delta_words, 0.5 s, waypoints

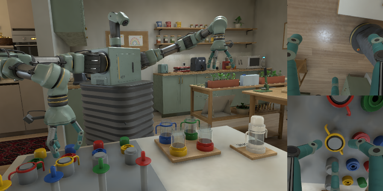R -281 272 601, 0 100 0, 16 0 99, 63, tips 0 -39 146, 35 19 146, -34 20 147. L 443 36 1143, 0 100 0, -60 0 -80, 142, tips 0 82 147, 71 -41 147, -71 -41 147. Base. Camera 373, -1 17 99, 100 4 0

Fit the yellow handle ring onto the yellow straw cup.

R down 40t500500500i500500500m500500500 L right 0 tipaway 0 B500500500
